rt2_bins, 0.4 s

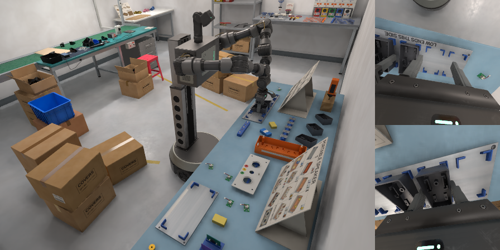R 550 -9 34, 0 0 -100, -2 -100 0, 57. L 499 172 107, 0 0 -100, 2 100 0, 70. Base. Camera 917 -1480 931, -46 68 -57, 85 53 -6

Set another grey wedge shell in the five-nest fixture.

0 128 128 126 127 128 128 148 128 128 128 128 128 128 93 128 128 128
